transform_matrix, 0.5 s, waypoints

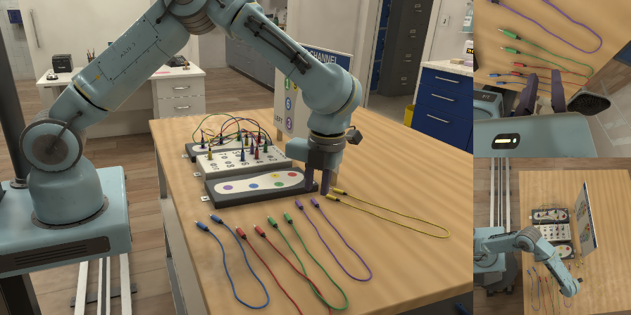R 558 -265 138, 1 1 -100, 56 -83 0, 23. Base. Camera 204 -796 480, 29 87 -41, 95 -32 0
matrix: 0.830 0.557 0.014 0.558 0.557 -0.831 0.008 -0.265 0.016 0.001 -1.000 0.138; gripper: 0.023
base: 0.000 0.000 0.000

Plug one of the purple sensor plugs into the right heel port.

matrix: 0.444 0.883 0.153 0.583 0.831 -0.470 0.298 -0.205 0.336 -0.005 -0.942 0.095
